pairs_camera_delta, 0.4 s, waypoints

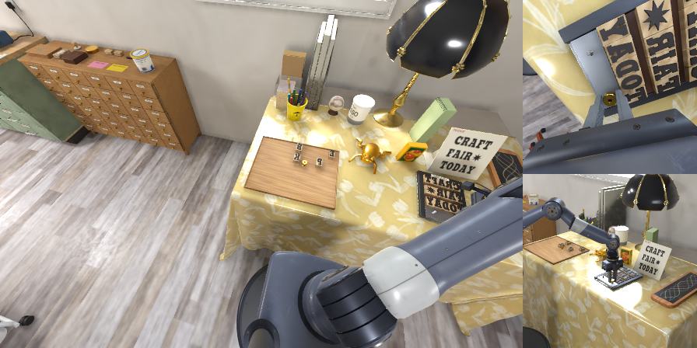R 748 163 738, 0 55 83, 46 -74 49, 24. Base. Camera 751, 0 -56 -83

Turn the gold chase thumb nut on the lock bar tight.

position x=+0 y=+0 z=+0 rotation rx=-0.1 ry=+26.8 rz=+40.0 grip=-9 | base forward=+0 left=+0 turn_left=+0.0
